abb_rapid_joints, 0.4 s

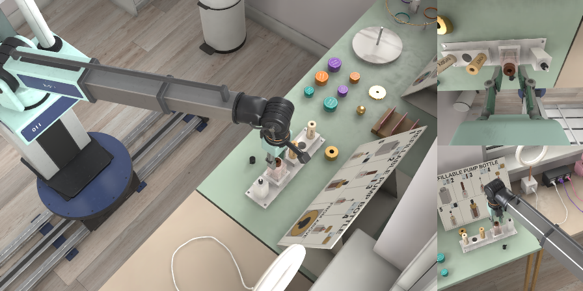R joints -20 97 224 177 0 -97 21, 853 293 900, 0 1 -100, -2 -100 -1, 32. Torso joints 534. Base. Camera 1248 -250 2127, -39 33 -86, 75 65 -9
MoveAbsJ [-20.0,96.9,224.1,177.1,0.3,-96.9,20.9], vmax, fine, tool0;
g_MoveTo 31.7;
Set_torso [534.4];
Set_base [0.0,0.0,0.0];

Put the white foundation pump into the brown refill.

MoveAbsJ [-16.0,98.1,215.5,169.4,0.3,-98.2,17.0], vmax, fine, tool0;
Set_base [0.0,-0.1,0.0];
